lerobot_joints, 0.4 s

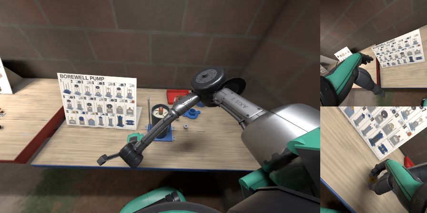R joints 89 15 -124 113 33 -83 122, 380 -7 755, 1 -8 -100, 99 -10 2, 17, tips 14 29 124, 24 59 125, 7 62 125, -10 40 63, -21 40 57. L joints 92 62 -39 120 79 -109 47, 425 247 1210, 0 0 -100, -100 0 0, 96, tips 15 12 123, 21 -106 124, 4 -106 125, -13 -107 122, -28 -104 102. Torso joints 254. Base. Head -20 40. Camera 128 -29 1308, 64 -26 -72, -34 -94 4
{"right_j1.pos": 88.9, "right_j2.pos": 15.0, "right_j3.pos": -124.1, "right_j4.pos": 113.1, "right_j5.pos": 32.9, "right_j6.pos": -82.7, "right_j7.pos": 122.0, "right_grip.pos": 18, "right_thumb_x.pos": 14.0, "right_thumb_y.pos": 28.6, "right_thumb_z.pos": 123.9, "right_index_x.pos": 23.9, "right_index_y.pos": 59.5, "right_index_z.pos": 124.9, "right_middle_x.pos": 6.6, "right_middle_y.pos": 62.2, "right_middle_z.pos": 124.9, "right_ring_x.pos": -9.9, "right_ring_y.pos": 40.1, "right_ring_z.pos": 62.9, "right_little_x.pos": -21.0, "right_little_y.pos": 39.6, "right_little_z.pos": 56.5, "left_j1.pos": 91.6, "left_j2.pos": 62.2, "left_j3.pos": -39.2, "left_j4.pos": 119.7, "left_j5.pos": 79.3, "left_j6.pos": -109.3, "left_j7.pos": 47.2, "left_grip.pos": 100, "left_thumb_x.pos": 15.1, "left_thumb_y.pos": 12.0, "left_thumb_z.pos": 123.1, "left_index_x.pos": 21.1, "left_index_y.pos": -105.7, "left_index_z.pos": 124.2, "left_middle_x.pos": 4.0, "left_middle_y.pos": -106.2, "left_middle_z.pos": 125.3, "left_ring_x.pos": -12.5, "left_ring_y.pos": -106.9, "left_ring_z.pos": 121.5, "left_little_x.pos": -28.1, "left_little_y.pos": -104.4, "left_little_z.pos": 102.2, "t1.pos": 253.9, "forward.pos": 0.0, "left.pos": 0.0, "turn_left.pos": 0.0, "pan.pos": -20.0, "tilt.pos": 40.1}

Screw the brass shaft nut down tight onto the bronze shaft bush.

{"right_j1.pos": 92.7, "right_j2.pos": 16.6, "right_j3.pos": -121.8, "right_j4.pos": 117.5, "right_j5.pos": 36.3, "right_j6.pos": -85.1, "right_j7.pos": 120.8, "right_grip.pos": 2, "right_thumb_x.pos": 17.2, "right_thumb_y.pos": 52.6, "right_thumb_z.pos": 115.6, "right_index_x.pos": 22.1, "right_index_y.pos": 48.6, "right_index_z.pos": 120.6, "right_middle_x.pos": 5.7, "right_middle_y.pos": 50.8, "right_middle_z.pos": 119.6, "right_ring_x.pos": -9.9, "right_ring_y.pos": 40.3, "right_ring_z.pos": 58.9, "right_little_x.pos": -21.0, "right_little_y.pos": 40.2, "right_little_z.pos": 53.0, "left_j1.pos": 91.3, "left_j2.pos": 62.5, "left_j3.pos": -39.2, "left_j4.pos": 120.0, "left_j5.pos": 79.4, "left_j6.pos": -109.0, "left_j7.pos": 47.3, "left_grip.pos": 100, "left_thumb_x.pos": 15.1, "left_thumb_y.pos": 12.0, "left_thumb_z.pos": 123.1, "left_index_x.pos": 21.1, "left_index_y.pos": -105.7, "left_index_z.pos": 124.2, "left_middle_x.pos": 4.0, "left_middle_y.pos": -106.2, "left_middle_z.pos": 125.3, "left_ring_x.pos": -12.5, "left_ring_y.pos": -106.9, "left_ring_z.pos": 121.5, "left_little_x.pos": -28.1, "left_little_y.pos": -104.4, "left_little_z.pos": 102.2, "t1.pos": 255.5, "forward.pos": 0.0, "left.pos": 0.0, "turn_left.pos": 0.0, "pan.pos": -20.0, "tilt.pos": 40.1}
